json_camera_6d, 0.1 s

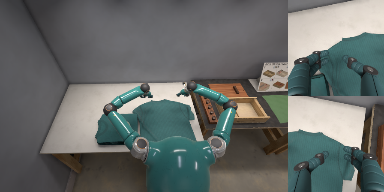R 341 -9 1327, -7 27 96, 96 -23 13, 38, tips 0 -27 145, 12 27 147, -12 27 147. L 18 5 1325, 4 27 96, 98 19 -10, 34, tips 0 25 144, 12 -27 146, -12 -26 146. Base. Camera 1201, -1 -65 -76
{"right": {"position": [0.341, -0.009, 1.327], "rotation": [-0.255, -0.936, 0.242, 0.965, -0.229, 0.130], "gripper": 0.038, "thumb": [0.000, -0.027, 0.145], "index": [0.012, 0.027, 0.147], "middle": [-0.012, 0.027, 0.147]}, "left": {"position": [0.018, 0.005, 1.325], "rotation": [0.211, -0.943, 0.258, 0.977, 0.192, -0.098], "gripper": 0.034, "thumb": [0.000, 0.025, 0.144], "index": [0.012, -0.027, 0.146], "middle": [-0.012, -0.026, 0.146]}, "base": [0.000, 0.000, 0.000]}

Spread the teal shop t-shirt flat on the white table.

{"right": {"position": [0.335, -0.009, 1.342], "rotation": [-0.393, -0.882, 0.262, 0.916, -0.350, 0.195], "gripper": 0.041, "thumb": [0.000, -0.030, 0.146], "index": [0.012, 0.029, 0.147], "middle": [-0.012, 0.029, 0.147]}, "left": {"position": [0.014, 0.009, 1.337], "rotation": [0.332, -0.897, 0.291, 0.941, 0.296, -0.162], "gripper": 0.034, "thumb": [0.000, 0.030, 0.145], "index": [0.012, -0.029, 0.147], "middle": [-0.012, -0.029, 0.147]}, "base": [0.000, 0.000, 0.000]}
